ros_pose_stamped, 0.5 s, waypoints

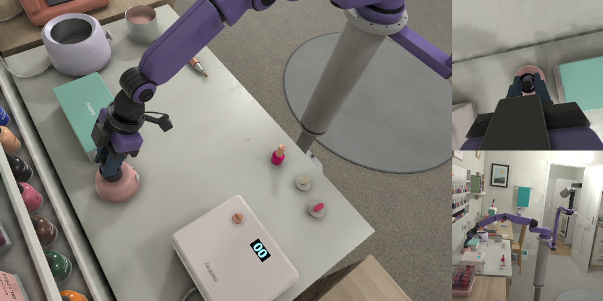R 777 -16 102, 50 -2 -87, -2 -100 1, 28. Camera 778 362 695, -34 -39 -86, -82 57 7
pose: {position: {x: 0.7767, y: -0.0159, z: 0.1015}, orientation: {x: 0.966, y: -0.010, z: 0.257, w: 0.009}}
gripper: {position: 0.0282}

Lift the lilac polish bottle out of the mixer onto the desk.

pose: {position: {x: 0.7726, y: -0.0131, z: 0.1365}, orientation: {x: 0.966, y: -0.010, z: 0.257, w: 0.009}}
gripper: {position: 0.0202}
